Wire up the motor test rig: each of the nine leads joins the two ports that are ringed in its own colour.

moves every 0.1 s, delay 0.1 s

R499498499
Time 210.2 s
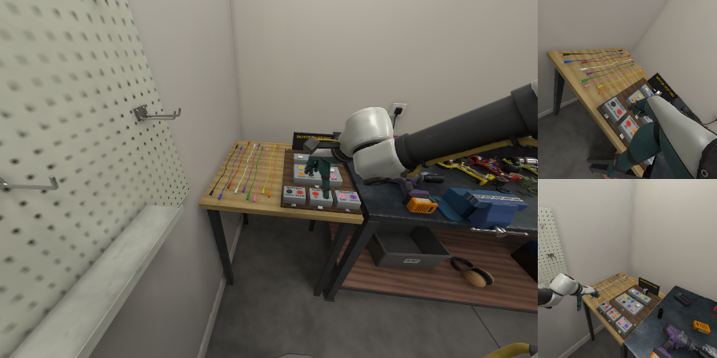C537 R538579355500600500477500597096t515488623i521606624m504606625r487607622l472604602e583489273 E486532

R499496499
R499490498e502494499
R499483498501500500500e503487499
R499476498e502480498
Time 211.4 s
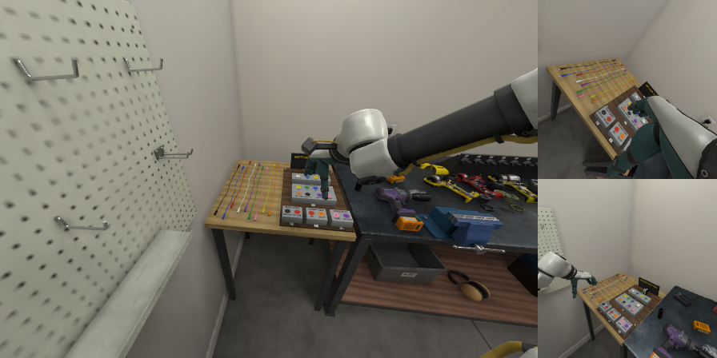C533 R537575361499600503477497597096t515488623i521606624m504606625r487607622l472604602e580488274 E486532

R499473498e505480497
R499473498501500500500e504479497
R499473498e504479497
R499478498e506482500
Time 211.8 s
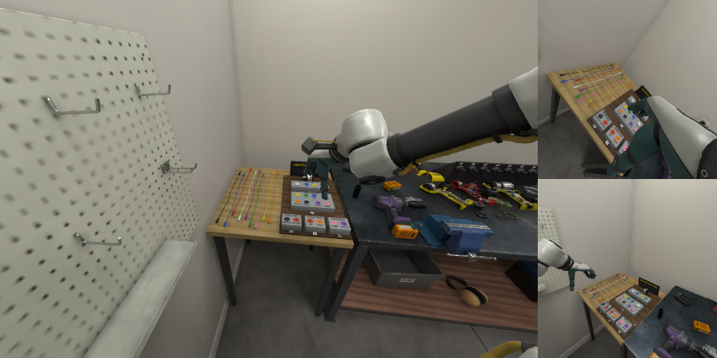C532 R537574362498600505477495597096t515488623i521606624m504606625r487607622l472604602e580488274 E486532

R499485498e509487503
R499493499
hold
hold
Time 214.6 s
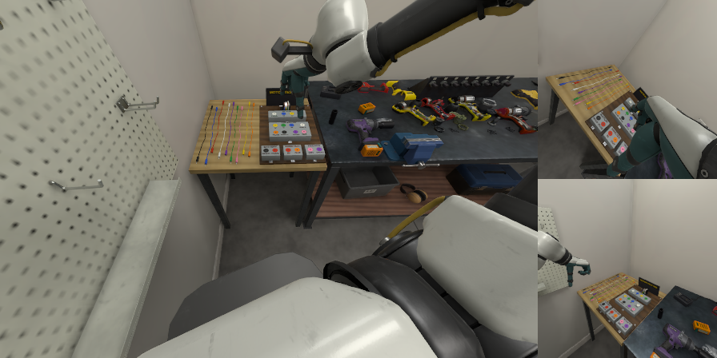C553 R517569371498600505463495593071t515488623i516605624m506544579r490539571l479538566e574483291 E478553

R499497499t500512501i500489501m500500497
R500495499t500514501i500488501
R500494499t500513499i500485495
Rt500511493i500486488
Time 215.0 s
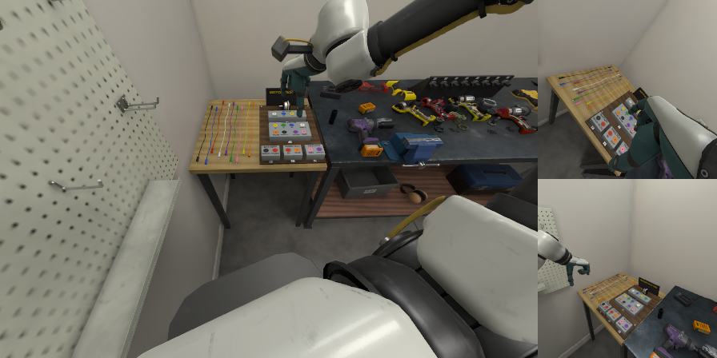C553 R517568371498600505463495593054t515500624i516594625m506544575r490540566l478539560e574482290 E478553

Rt500513485i500487483
Rt501511485i501490488
Rt501511489i501490494
Rt501514495i501490499
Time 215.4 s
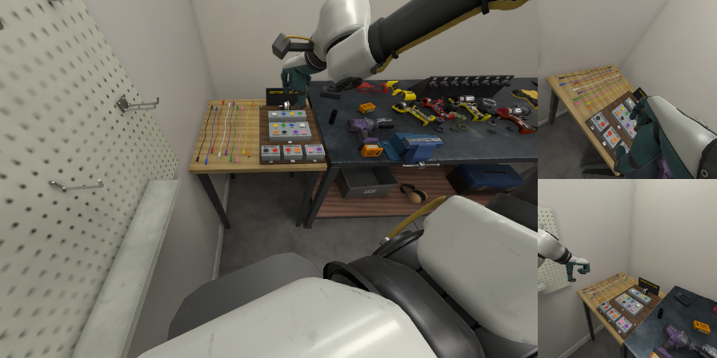C553 R518567371498600505463495593031t516514611i516577609m506544575r490540566l478539560e573482290 E478553

Rt501508498i500499499l501500499
Rt501509497i501495497m500500498r500500498l501500498
Rt501500500i500495500m500500499r500500499l501500500
Rt500503500i500496501
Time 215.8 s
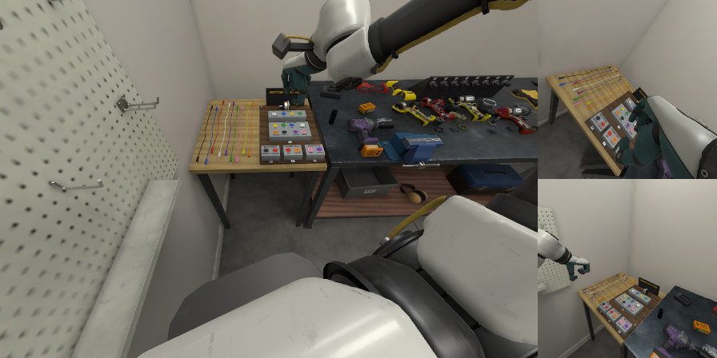C553 R517567371498600505463495593014t517527605i517569606m506544574r490540565l479539559e573482290 E478553

Rt500499501i500497502m500500501r500500501l500500501
Rt500502500
Rt500504498i501493497m500500499r500500499l500500499
Rt500502500i500499500m500500501r501500500l500500499
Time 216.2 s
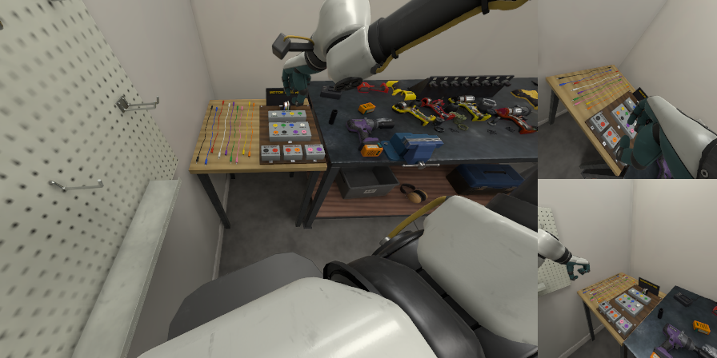C553 R517567371498600505463495593011t517528606i517565608m506544574r490540566l479539560e573482290 E478553

R499498499t500505499i501495498m500500499r500500499
R500497501501500500500t500499501i499503501m500500501r500500501l500500501
R502495504502500500500
R504493507503500500500
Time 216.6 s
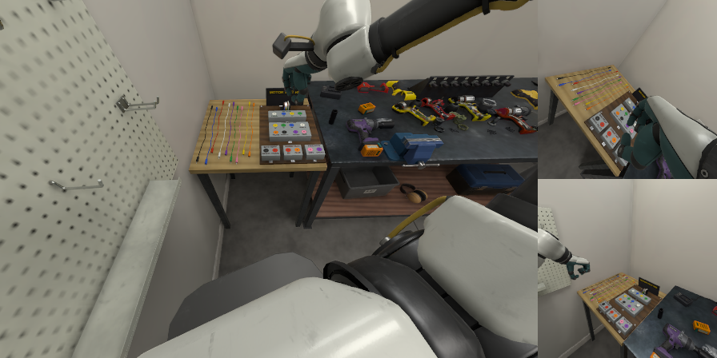C553 R518567372498600506463493593008t517531606i518564607m506543574r490540566l479539560e575483290 E478553

R506491509505501500500
R508489511506501500500
R511488514506501500500
R513486517507502500500
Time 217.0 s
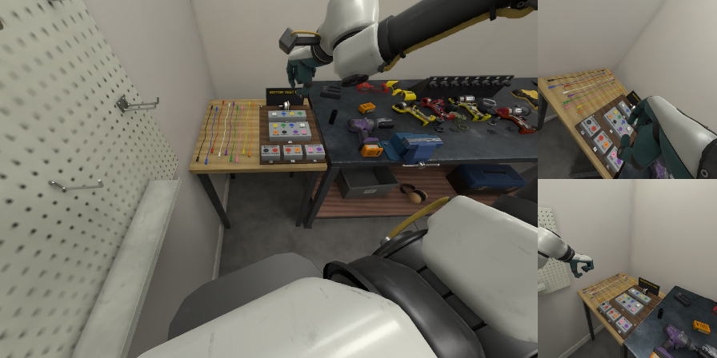C553 R521563376498599513464487592009t517530606i518565607m506543574r490540566l478539560e579485291 E478553

R516484519509502500500
R519483521510503500500
R524482522510504500500
R528481524511505500500
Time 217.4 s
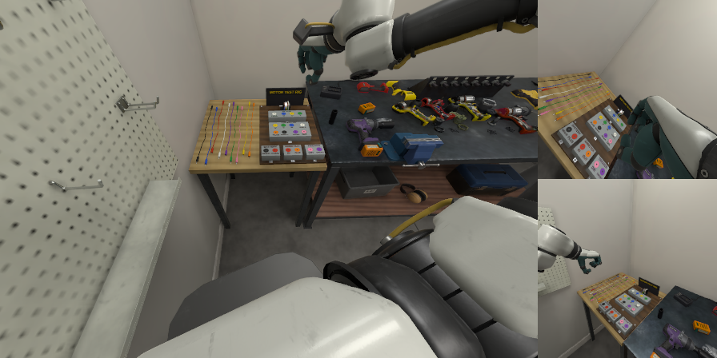C553 R529557385498597525468476591009t517530606i518565607m506543574r490540566l478539560e587491291 E478553

R531481524512506500500
R535482524513508499500
R540483524513510499500
R545485524513511499500
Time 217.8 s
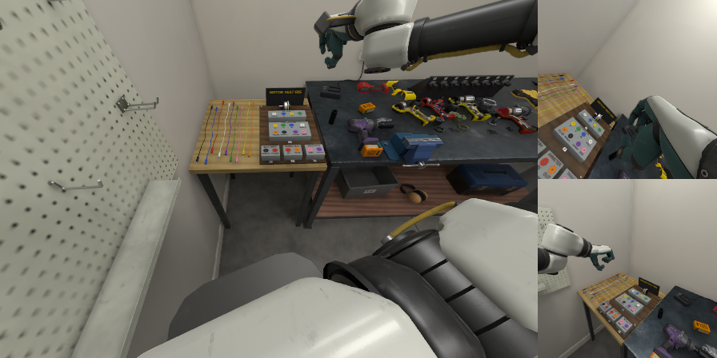C553 R543550397502591541476460589009t517530606i518565607m506543574r490540566l478539560e597501291 E478553

R548487522513512499500
R552490520513513499500
R555494517513515499500
R559499514512516499500
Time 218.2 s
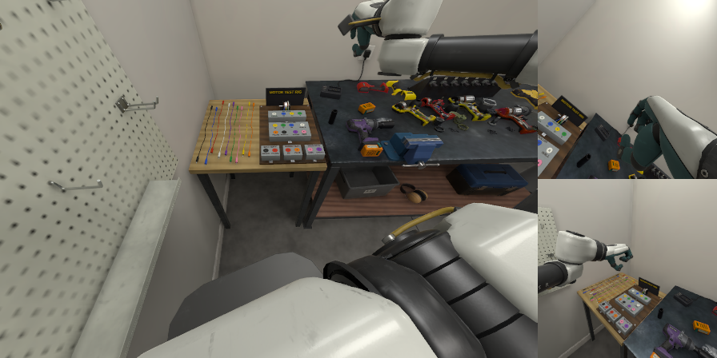C553 R565545406512582556491444583009t517530606i518565607m506543574r490540566l478539560e607517291 E478553

R560504511511518499500
R560509507510519499500
R560515503509520498500
R559521498508520498500
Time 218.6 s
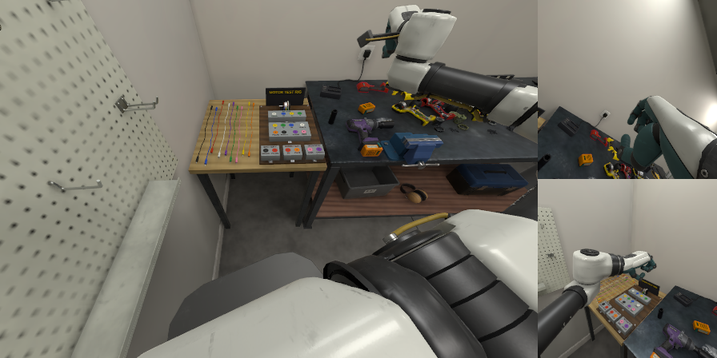C553 R595549411531571563514431571009t517530606i518565607m506543574r490540566l478539560e614542291 E478553

R556527494507521498500
R552532491506522499500
R548533488505522501500e493546499
R546534487506523506500
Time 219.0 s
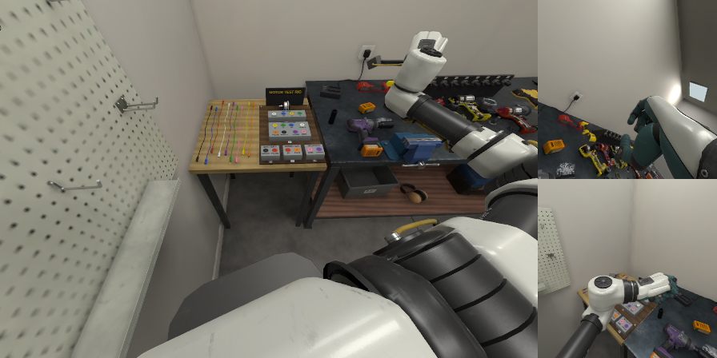C553 R619562407550566556534426558009t517530606i518565607m506543574r490540566l478539560e612565291 E478553

R544533490509523515500
R538529496512521523500
R530527501513519527500
R520526505513517527500
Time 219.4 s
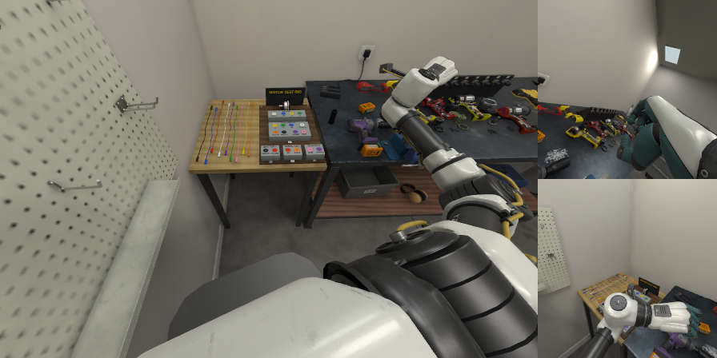C553 R635575405546573551569435532009t517530606i518565607m506543574r490540566l478539560e603581296 E478553

R510527507512515527500
R501527510512513526500
R495526512510513524500
R488525513509512523500
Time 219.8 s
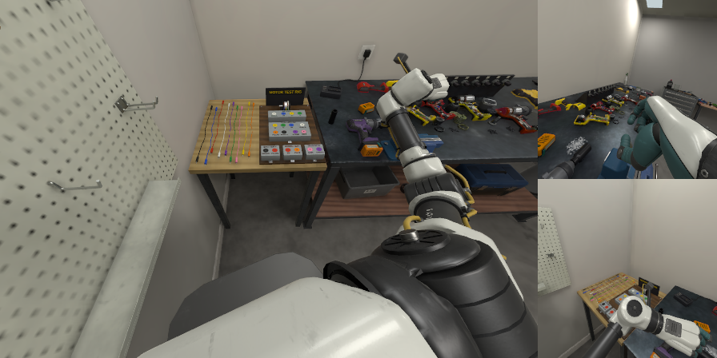C553 R637588410528578556593463506009t517530606i518565607m506543574r490540566l478539560e591588305 E478553

R482523515508510522500
R478521515507509520500
R474518515505508519500
R472514515505507517500
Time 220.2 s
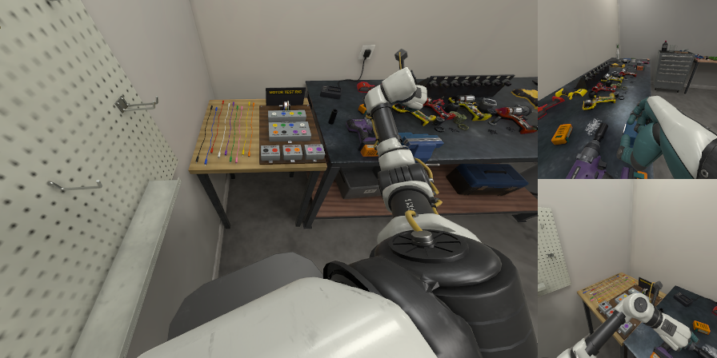C553 R628598417512578562599493490009t517530606i518565607m506543574r490540566l478539560e579589314 E478553

R471511515504506516500
R471509513503505514500
R471506512503504513500
R473504510502504511500
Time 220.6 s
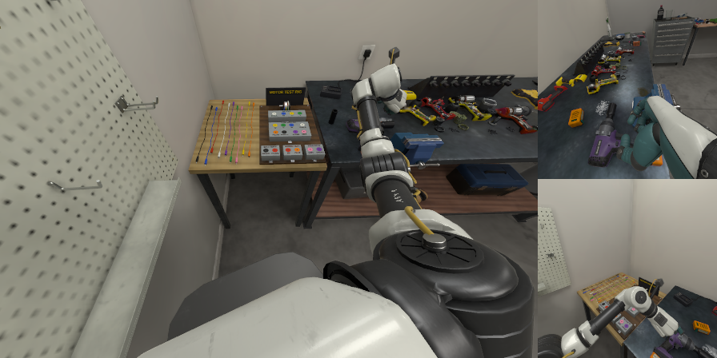C553 R615603424500576565597515483009t517530606i518565607m506543574r490540566l478539560e570586321 E478553

R476502509502503509500
R479500507502502508500
R482499505501502506500
R486498503500501504500
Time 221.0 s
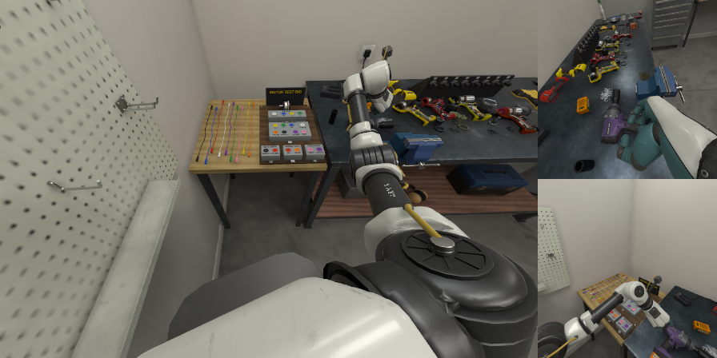C553 R606604428494574567594526479009t517530606i518565607m506543574r490540566l478539560e564584325 E478553

R489499502500501503500
R494498500
R498498499501500501500
hold
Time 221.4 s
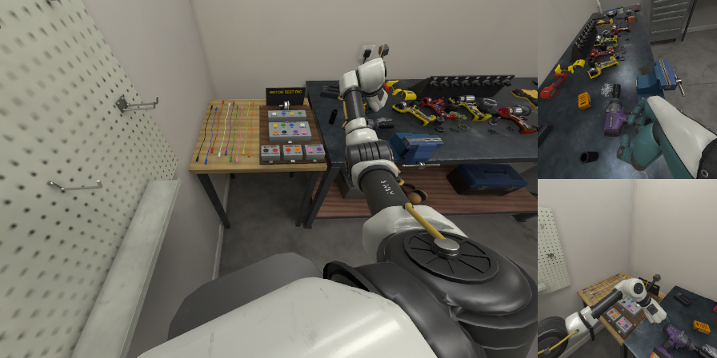C553 R604604429493574567593529478009t517530606i518565607m506543574r490540566l478539560e562582326 E478553

hold
R499497498
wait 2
R499497497
R498496496
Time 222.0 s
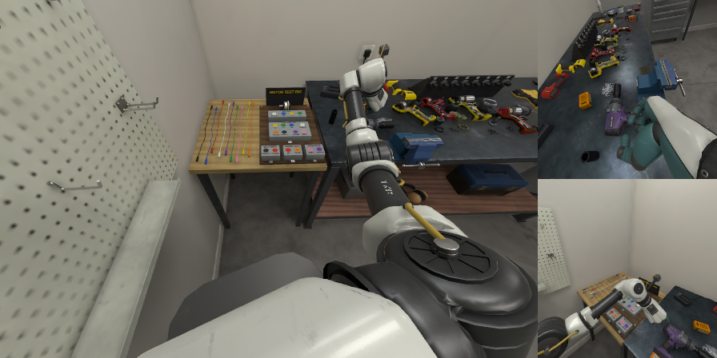C553 R603604429492573568593530479009t517530606i518565607m506543574r490540566l478539560e562583326 E478553

hold
R499497497
hold
hold
R503505489497502499500
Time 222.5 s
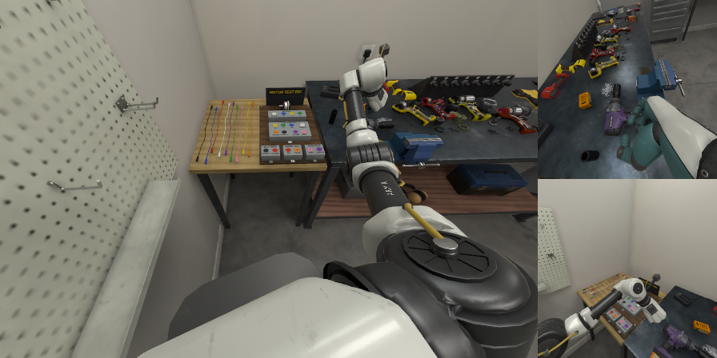C553 R603604429492573568593530479009t517530606i518565607m506543574r490540566l478539560e562583326 E478553

R506513479495505498500
R509519470493507497500
R511521465491508496500
R512523463490508496500
